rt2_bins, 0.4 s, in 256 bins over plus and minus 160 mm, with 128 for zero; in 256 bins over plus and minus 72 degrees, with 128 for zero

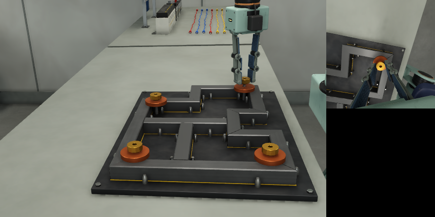R 241 -241 935, 0 0 -100, -90 -45 0, 29. Base. Camera 318 793 1251, 13 -92 -37, -99 -13 -5

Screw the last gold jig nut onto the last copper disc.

0 128 128 125 128 128 107 255 128 128 128
